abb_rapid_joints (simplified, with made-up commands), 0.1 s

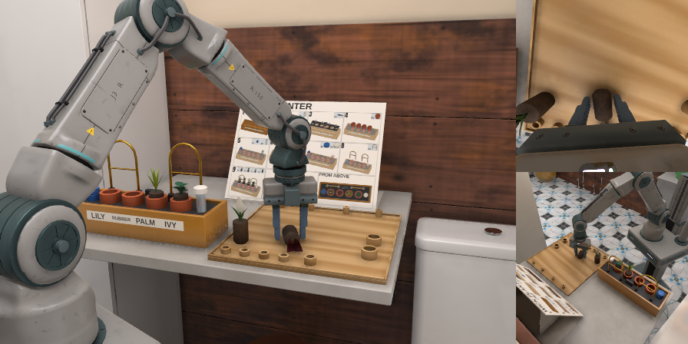R joints -11 37 -19 99 17 46 -62, 591 -25 29, 2 1 -100, 71 -71 0, 44. Torso joints 492. Camera -190 -641 427, 72 65 -25, 67 -75 -2
MoveAbsJ [-11.1,36.8,-19.4,99.1,17.4,45.9,-61.8], v10, fine, tool0;
g_MoveTo 43.9;
Set_torso [491.9];

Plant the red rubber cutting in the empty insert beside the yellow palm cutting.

MoveAbsJ [-3.7,33.8,-13.1,104.2,25.0,38.8,-70.9], v300, fine, tool0;
